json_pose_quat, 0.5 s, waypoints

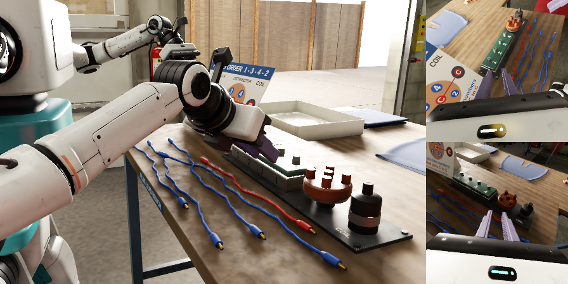R 513 -216 163, 64 51 -58, 62 -79 0, 28. L 497 267 210, 49 -51 -71, -72 -69 0, 28. Base. Camera 286 -843 380, 20 94 -28, 98 -20 0
{"right": {"position": [0.513, -0.216, 0.163], "rotation": [0.151, -0.839, -0.289, -0.436], "gripper": 0.028}, "left": {"position": [0.497, 0.267, 0.210], "rotation": [0.149, 0.851, -0.362, 0.351], "gripper": 0.028}, "base": [0.000, 0.000, 0.000]}

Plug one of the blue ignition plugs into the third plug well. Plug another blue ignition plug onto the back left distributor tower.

{"right": {"position": [0.513, -0.217, 0.164]}, "left": {"position": [0.497, 0.266, 0.210]}, "base": [0.014, 0.000, 0.097]}
